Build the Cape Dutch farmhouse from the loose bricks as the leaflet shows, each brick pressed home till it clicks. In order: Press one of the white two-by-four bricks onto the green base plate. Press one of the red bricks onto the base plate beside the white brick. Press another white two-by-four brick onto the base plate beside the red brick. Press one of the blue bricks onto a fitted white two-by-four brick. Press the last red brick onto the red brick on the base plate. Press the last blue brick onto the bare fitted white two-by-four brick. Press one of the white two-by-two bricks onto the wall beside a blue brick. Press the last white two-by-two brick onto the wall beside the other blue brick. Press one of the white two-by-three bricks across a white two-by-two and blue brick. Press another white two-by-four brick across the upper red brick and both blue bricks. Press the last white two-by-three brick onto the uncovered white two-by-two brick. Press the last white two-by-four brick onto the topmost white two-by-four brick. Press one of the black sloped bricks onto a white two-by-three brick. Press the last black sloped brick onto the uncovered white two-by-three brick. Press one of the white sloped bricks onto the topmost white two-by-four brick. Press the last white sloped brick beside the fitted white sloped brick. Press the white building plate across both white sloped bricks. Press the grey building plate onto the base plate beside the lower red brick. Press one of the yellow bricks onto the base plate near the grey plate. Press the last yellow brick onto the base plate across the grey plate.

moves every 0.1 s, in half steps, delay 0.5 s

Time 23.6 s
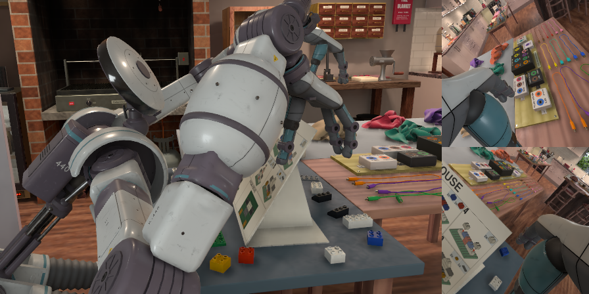C515 R543554436500600499591500542119t521486652i530630654m506630655e471580360 L584532569500600500409500460119t521514652i530370654m506370654e487533629

hold
L488498502496504501500
L468494502488512500500
L446488507482520498500
L431484509476524499500
L424482508472526502500
L424484506470528504500e469538560
L424486506472530505500e474540552
L424484506473530507500e477542545
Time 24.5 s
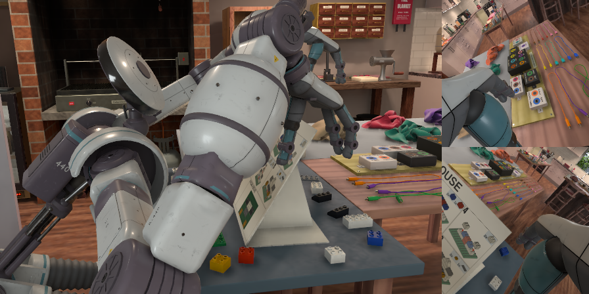C515 R543554436500600499591500542119t521486652i530630654m506630655e471580360 L580532568500600495406498465119t521514652i530370654m506370654e486534632

L426484505471528510500
L426484505471528510500
L430486503475528511500
L440488504479524511500
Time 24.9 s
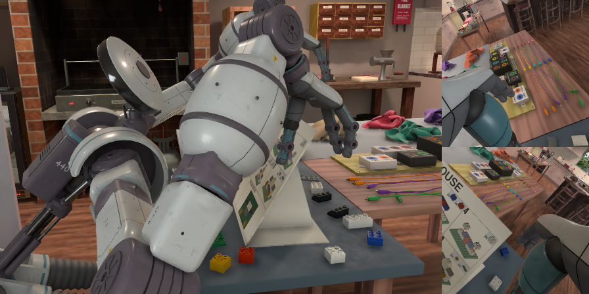C515 R543554436500600499591500542119t521486652i530630654m506630655e471580360 L565528569497597477402493484119t521514652i530370654m506370654e480542645

L458492501485518508500
L480496501
hold
hold
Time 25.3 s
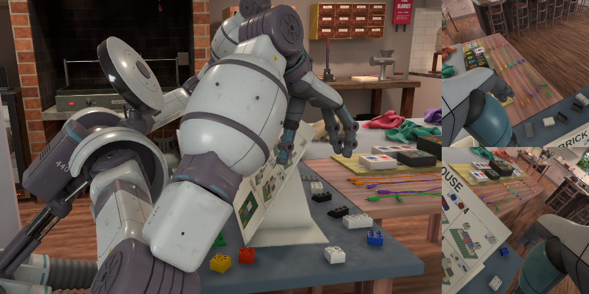C515 R543554436500600499591500542119t521486652i530630654m506630655e471580360 L549525569486591461401487506119t521514652i530370654m506370654e475551653

hold
hold
hold
L500502500
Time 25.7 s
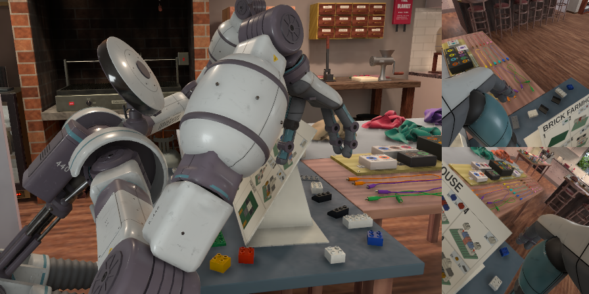C515 R543554436500600499591500542119t521486652i530630654m506630655e471580360 L541523569478587455403484517119t521514652i530370654m506370654e474556656

R500502500
Re492494497 Le494496503
hold
Re485486496
Re483490494 L502504500500500502500
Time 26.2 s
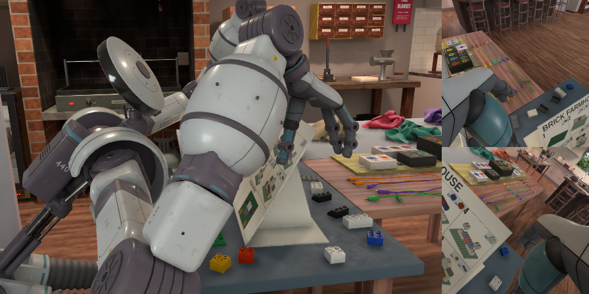C515 R543554436500600499591500542119t521486652i530630654m506630655e471580360 L541523569478586455403484517119t521514652i530370654m506370654e475556656

Re483484494 Le492492503
Re481484494 Le489492505
Re479480493 Le489492505
R500502500e477480493 L498502500e489494505
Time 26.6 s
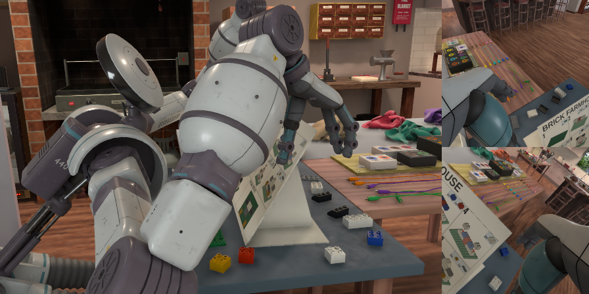C515 R543554436500600499591501542119t521486652i530630654m506630655e470579360 L541523569478586455403484517119t521514652i530370654m506370654e474556656

Re475476493 Le490494503
Re475474491 Le489492505
Re473472491 Le486488504
Re473472491 Le485488506
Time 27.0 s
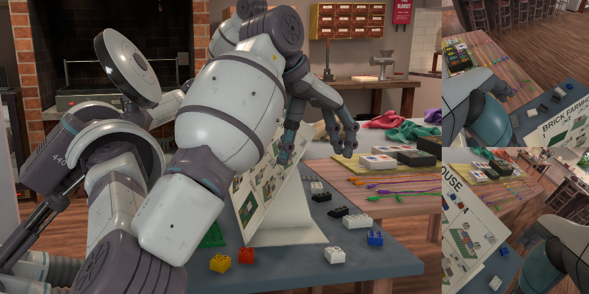C515 R543555436500600499591501542119t521486652i530630654m506630655e467576359 L541523569477586455403483517119t521514652i530370654m506370654e472554657

Re473470491 Le484488504
Re471468492 Le482490504
Re471464492 Le480482504
Re469462492 Le481484506
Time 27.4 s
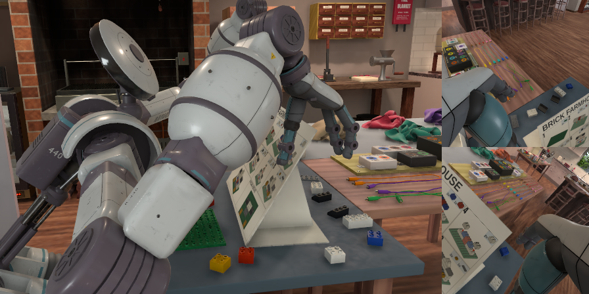C515 R543555436499600499591501542119t521486652i530630654m506630655e462571357 L541523569477586455403483517119t521514652i530370654m506370654e470553658

Re473466491 Le482486504
Re473462491 L502500502e482484504
Re475462493 Le482484504
Re477468493 Le484486504
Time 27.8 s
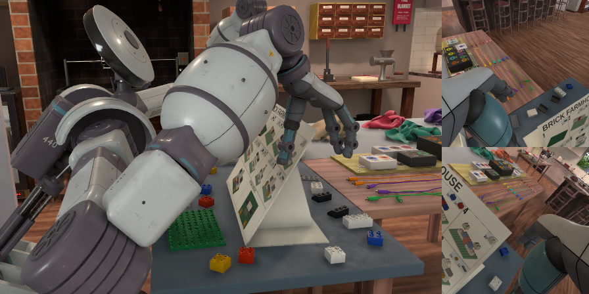C515 R543554436500600499591501542119t521486652i530630654m506630655e457565356 L541523569477586455403483517119t521514652i530370654m506370654e467550658

Re481472494 Le484486502
Re479466495 Le482484502
Re477458493 Le480482503
Re475456493 Le480482504
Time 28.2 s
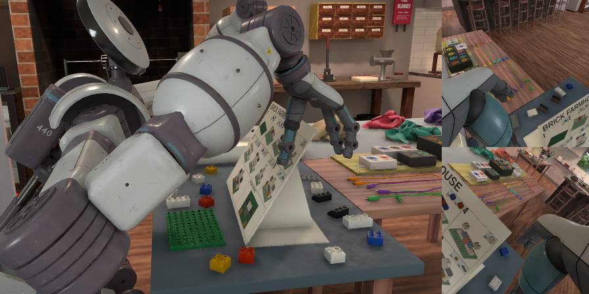C515 R543555437499600499591501542119t521486652i530630654m506630655e451557354 L541523569477586455403483517119t521514652i530370654m506370654e464546659

Re479462495 Le482482504
Re483468496 Le484484504
Re485470496 Le486486502
R500500498e485468496 Le486484502
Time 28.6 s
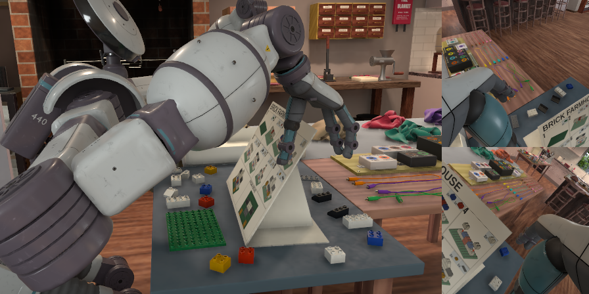C515 R543555437499600499591501542119t521486652i530630654m506630655e447550353 L541523569477586455403483517119t521514652i530370654m506370654e460543660

Re485468496 Le484484502
Re485464496 Le484482502
Re485462496 Le484480502
R500502500e487462496 Le484482502
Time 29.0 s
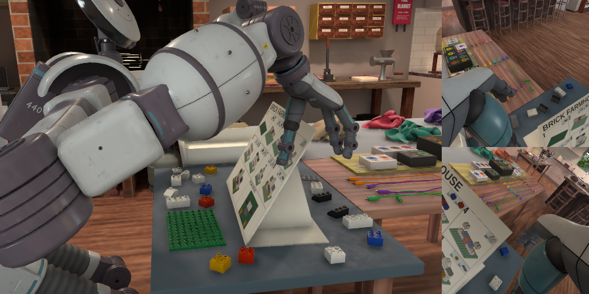C515 R543555437499600499591501542119t521486652i530630654m506630655e442542352 L541523569477586455403483517119t521514652i530370654m506370654e457539660

Re488462498 Le484480502
Re490462497 Le482480502
Re490460497 Le482478502
Re490458497 Le482478502
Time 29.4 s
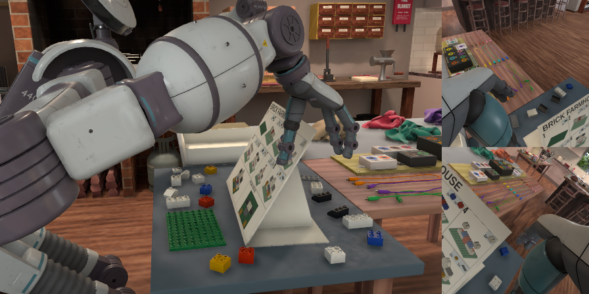C515 R543555436500600500591501542119t521486652i530630654m506630655e440535351 L541523569477586455403483517119t521514652i530370654m506370654e454535661

Re492458497 Le484478502
Re494462497 Le486480502
Re494468499 Le486482500
Re494464499 Le484478500
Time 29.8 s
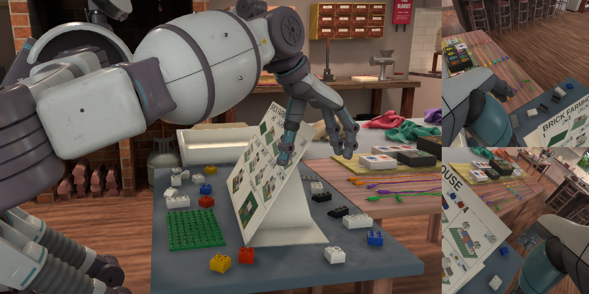C515 R543555436499600500591501542119t521486652i530630654m506630655e437527350 L541523569477586455403483517119t521514652i530370654m506370654e451531661

Re496458497 Le482474500
Re496458497 Le482474500
Re498460496 Le482474498
Re498456496 Le482472498
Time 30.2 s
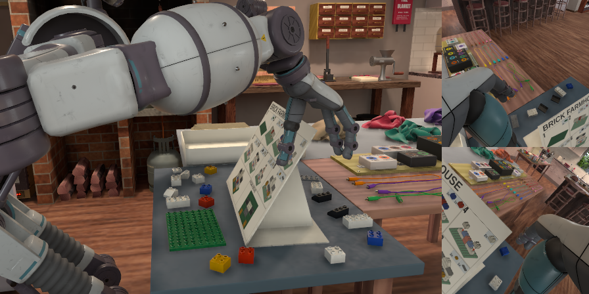C515 R543555436499600500591501542119t521486652i530630654m506630655e435519349 L541523569477586455403483517119t521514652i530370654m506370654e448527661

Re499456496 Le482470498
Re500458498 Le481472496
Re502464498 Le483476496
Re502466498 Le485476496
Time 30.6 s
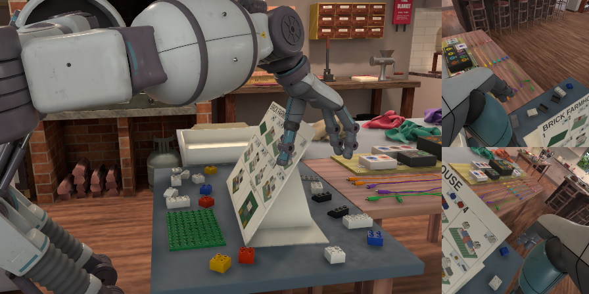C515 R543555436499600500591501542119t521486652i530630654m506630655e434511349 L541523569477586455403483517119t521514652i530370654m506370654e444522661

Re502470498 Le487480496
Re502472498 Le487476496
Re504474498 Le487478496
Re504476498 Le489480495
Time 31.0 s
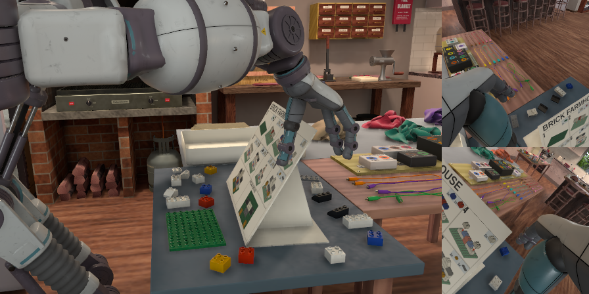C515 R543555437500600500591500542119t521486652i530630654m506630655e434502348 L541523569477586455403483517119t521514652i530370654m506370654e441516660

Re502480498 L500498500e489482495
R500498498e502482498 Le492484497
Re502484498 L500496500e494486497
R500498500 Le494490497
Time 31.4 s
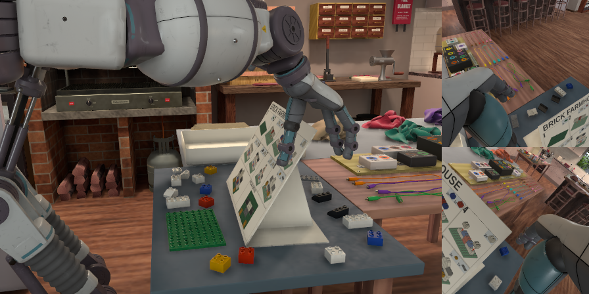C515 R543555436499600500591501542119t521486652i530630654m506630655e434495348 L541524569477586455403483517119t521514652i530370654m506370654e438511659

L500492500
Re502492500 Le496490499
R500498500
hold
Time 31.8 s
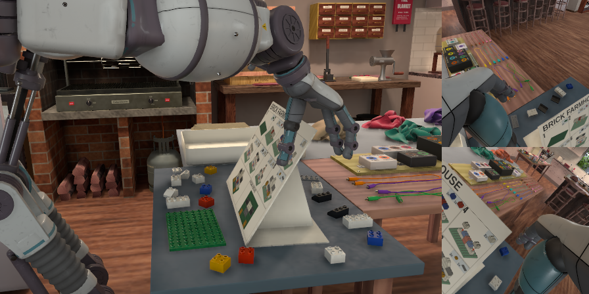C515 R543555436500600500591501542119t521486652i530630654m506630655e435491347 L541523569477586455403483517119t521514652i530370654m506370654e436507659

R498500500 L500502500
hold
hold
hold
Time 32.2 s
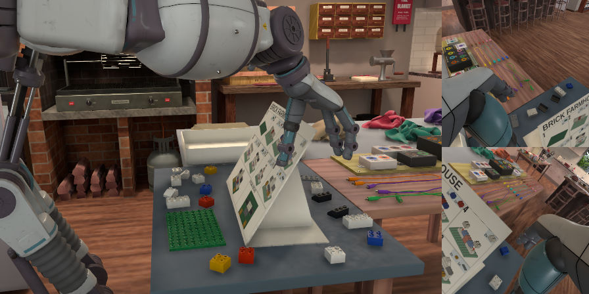C515 R543555436499600500591501542119t521486652i530630654m506630655e435489347 L541523569477586455403483517119t521514652i530370654m506370654e435506658

hold
hold
Li501500500
Li502500500m502500500
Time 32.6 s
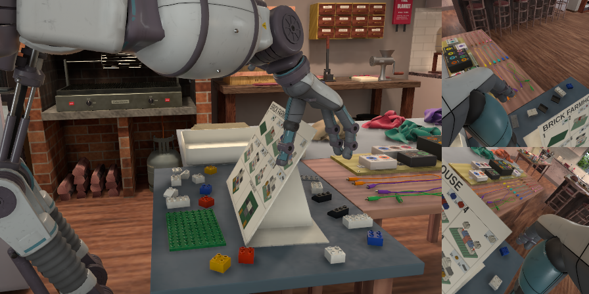C515 R543555436500600500591500542119t521486652i530630654m506630655e435488347 L541523569477586455403483517119t521514652i530370654m506370654e435505658

Li503500500m503500500
hold
hold
Li501500500
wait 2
R516498486 L496516501504512498500t500497501i500506501m500503500
R534498469e504520503 L494536501507526495500t500494501i500510501m500507500e501506496
R554500451e507536505 L492560501509540493500t500490501i500512500m500510500e506520487
R565500441e511526505 L492572501511548493500t500489501i500511500m500511500
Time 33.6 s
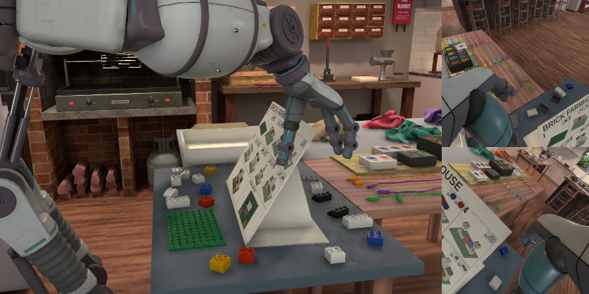C515 R543554436500600500591500542119t521486652i530630654m506630655e435488347 L541523569477586455403483517119t521514652i533371654m509370654e435505658

R561502444 L491582505511554491500t500489500i500510500m500511500
R549500456500502498500 L494580513511554489500t500489500i500510500m500511500
R527500476 L492580519510554487500t500489500i500511500m500511500
R507498493 L495578521508554487500t500489500i500511500m500511500
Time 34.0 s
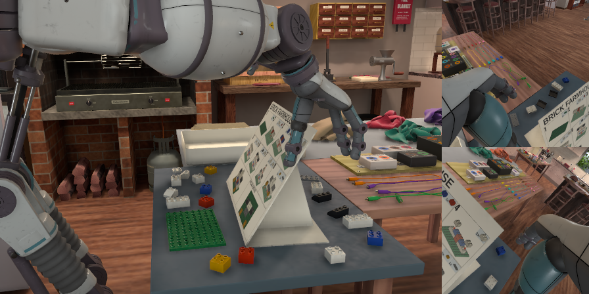C515 R547554433500600500591500542119t521486652i530630654m506630655e436490347 L540528570474588461405485528112t522509653i533379655m509375654e435506657

L495576525506554485500t500489500i500505500m500511500
L495578525506554485500t500490500i500505500m500510500
L495578521506554483500t500497500i500504500m500505500
L494580517504554483500t500498500m500504500e510524483
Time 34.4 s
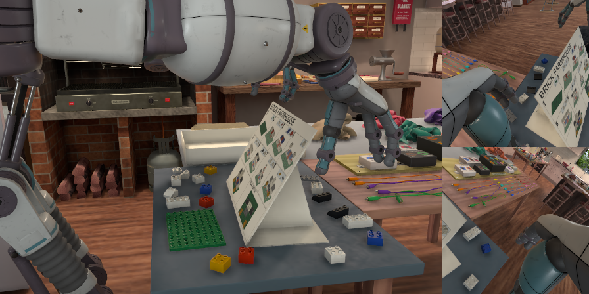C515 R559554422500600500591500541119t521486652i530630654m506630655e439493348 L538545572469593478421488560085t522495653i533392655m509388654e437512654

L491582509502554484500t500502500i501500500m501500500e510524483
L488582500500554484500t500495500i500502500m500503500
L484580486498554484500t500499500i500501500m500501500
L481576476498554484500t500498500
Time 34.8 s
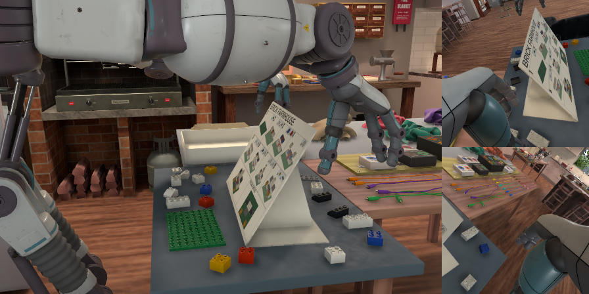C515 R559554422500600500591500541119t521486652i530630654m506630655e439493349 L537561578475597494449492586061t522483653i533401655m509401654e438519650

L480572468496554486500
L480568468494550487500
L485558476495542489500
L490546485497532492500e510512483
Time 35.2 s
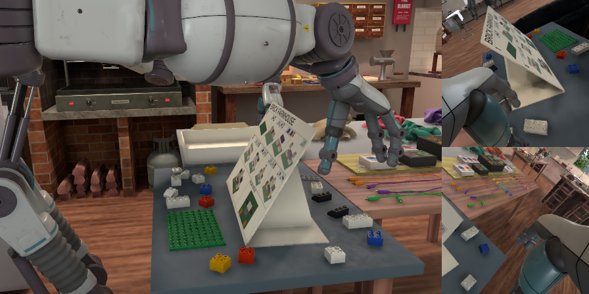C515 R559554422500600500591500541119t521486652i530630654m506630655e439493349 L536578579486599501484496599058t522482654i534403655m509404654e439525646

L497524494498518496500
hold
hold
hold
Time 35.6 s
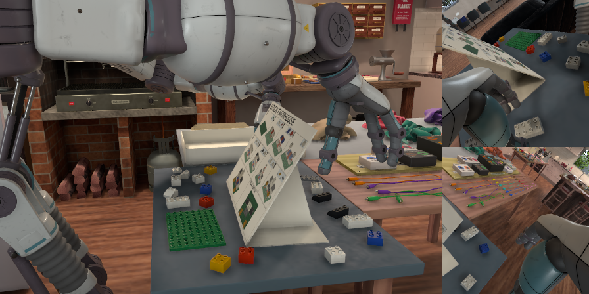C515 R559554422500600500591500541119t521486652i530630654m506630655e439493349 L532593573497600501521500598057t522481654i534404655m509404654e441532640

hold
L500522500502502500500t500499500i500502500m500502500
L502542500502504500500t500495500i500505500m500505500
L500544498t500492500i500509500m500508500
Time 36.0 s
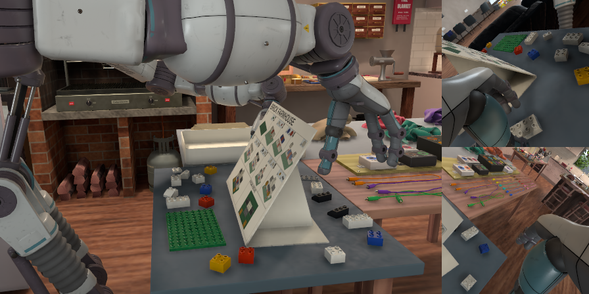C515 R559554422500600500591500541119t521486652i530630654m506630655e439493349 L532598572500600499532501595057t522481654i534404655m509404654e442534637

L502526500t500489500i500511500m500510500
L500510500t499489500i500511500m500511500
L500504500t499489500i500511500m500512500
Lt500489500i500506500m500505500
Lt500499499i500501499m500500499
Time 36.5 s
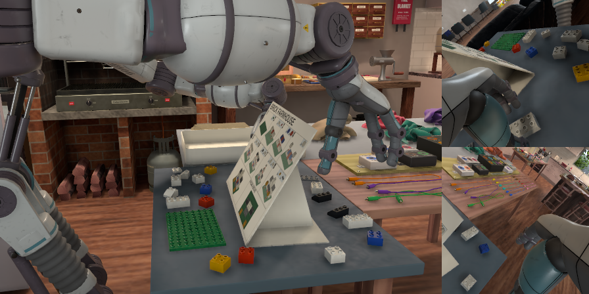C515 R559554422500600500591500541119t521486652i530630654m506630655e439493349 L531602572500600500533500594054t522480654i534406655m509406654e443536636

Lt501489496i499505498m500504497
Lt502479493i498511497m500510496
Lt503471491i498514496m499514495
hold
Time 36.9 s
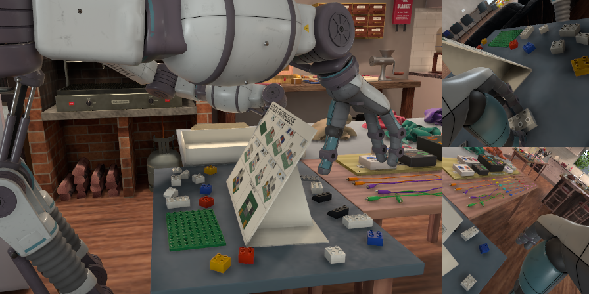C515 R559554422500600500591500541119t521486652i530630654m506630655e439493349 L532606572500600500533500594029t521468654i534419655m509419655e443537634

L498496500t503472491i498515495m499514495
L491482505
L479466511500502500500
L452458522500508500500
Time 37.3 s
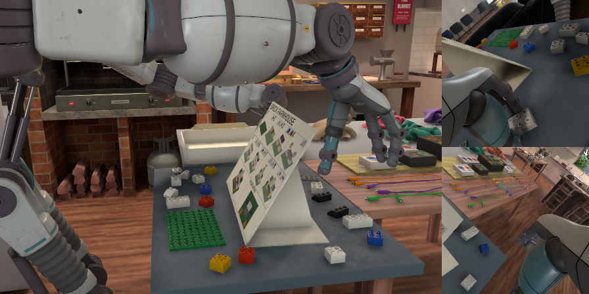C515 R559554422500600500591500541119t521486652i530630654m506630655e439493349 L532606572500600500533500594027t521466653i534419655m509419654e443537634

L428460533500518500500e452480554
L407464542500524500500e441480560
L400466537498528502500e439482556
L394474509498528502500e445490543
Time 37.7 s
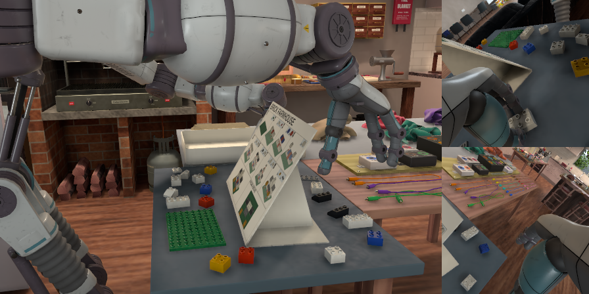C515 R559554422500600500591500541119t521486652i530630654m506630655e439493348 L531604572500600500533500594026t521466653i533420654m509420654e442537635

L400482474500528502500e461498527
L423490433500528502500e494508499
L446500404501528504500e525518473
L464506388501528504500e547522456
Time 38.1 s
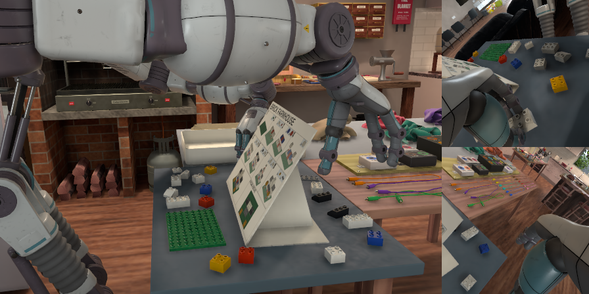C515 R559554422500600500591500541119t521486652i530630654m506630655e439493348 L518596578501600501543499590026t521466653i533420654m509420654e433533646

L469508385500528502500
L471508385500528502500
R500498500 L469506385500528502500
L471506385498528500500
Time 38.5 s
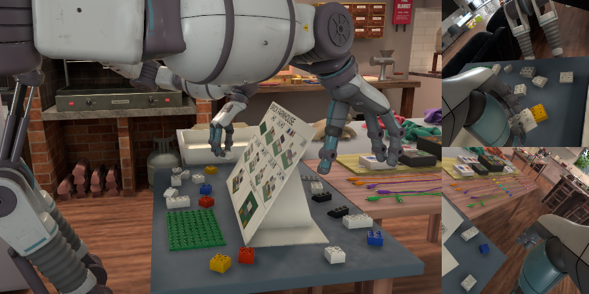C515 R559554422500600500591500541119t521486652i530630654m506630655e439493349 L498592574501600500560499580026t521466653i533420654m509420654e424532652

L471506385498528500500
L472506387498526500500e557516422
L472506387500526500500
L472506387500528500500
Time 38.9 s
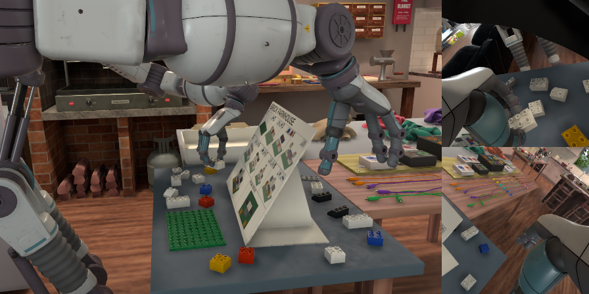C515 R559554422500600500591500541119t521486652i530630654m506630655e439493348 L491593551500600501575499566026t521466653i533420654m509420654e435537642

L471506385498528500500
L478502386498526500500
L483496385500526500500
L493490384500524500500e556488386
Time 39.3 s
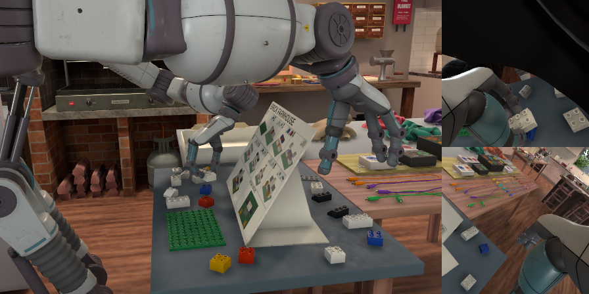C515 R559554422500600500591500541119t521486652i530630654m506630655e439493349 L485594527500600500587500550026t521466653i533420654m509420654e446542626

L503486383500520500500e569458390
L516478385500512500500e561452395
L520478389e543468396
L523486396
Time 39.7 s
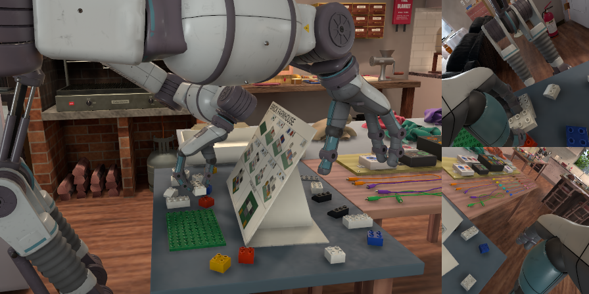C515 R559554422500600500591500541119t521486652i530630654m506630655e439493349 L479595504500600500595500532026t521466653i533420654m509420654e457545606

L523500408
L518522433
L511540456e488522453
L506546481e483528476
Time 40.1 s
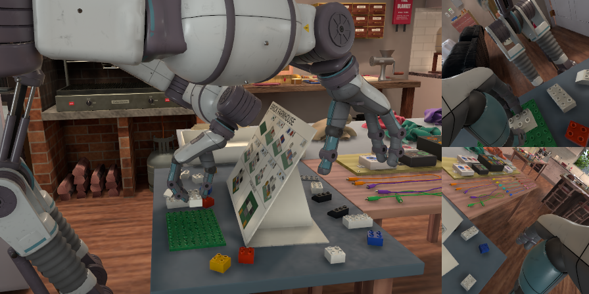C515 R559554422500600500591500541119t521486652i530630654m506630655e439493349 L479593480500600501598500518026t521466653i533420654m509420654e470539583

L501538496
L500520502
hold
L500500500
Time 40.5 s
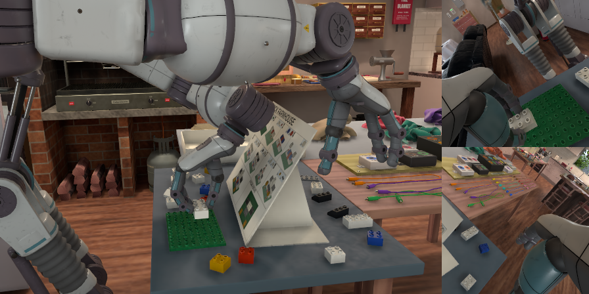C515 R559554422500600500591500541119t521486652i530630654m506630655e439493349 L484592461499600501598500518026t521466653i533420654m509420654e473537563

hold
hold
hold
L500502500500502500500
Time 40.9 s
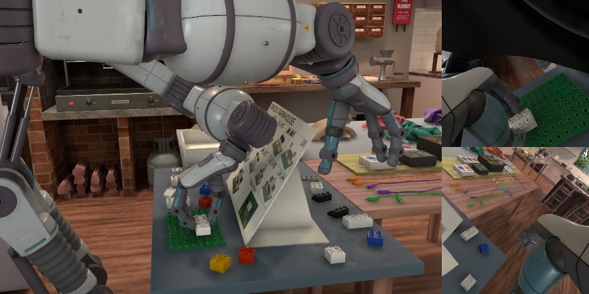C515 R559554422500600500591500541119t521486652i530630654m506630655e439493349 L484600458500600501598500518026t521466653i533420654m509420654e471541560

L502506500500504500500
L502512500
L500516500
L500518500
L500520500
L500526500
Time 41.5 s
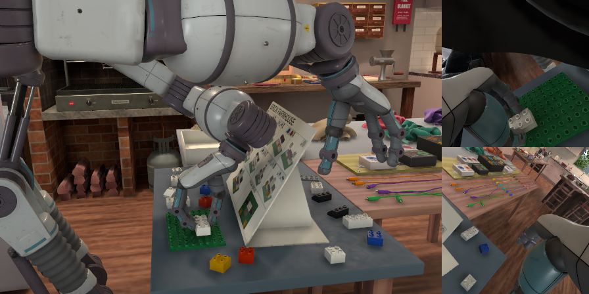C515 R559554422500600500591500541119t521486652i530630654m506630655e439493349 L484600458500600501598500518026t521466653i533420654m509420654e471541560

L500536502
L500534502
L500530502500500500500
hold
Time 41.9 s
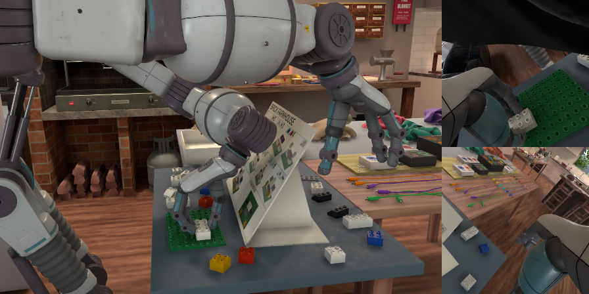C515 R559554422500600500591500541119t521486652i530630654m506630655e439493349 L485603458500600501599500516025t521466653i533420654m509420654e470542559

hold
L500514500t502478494i499510497m499509497
L500502500t501492498i500503499m500503499
L500500500t500501500i500499500m501500500
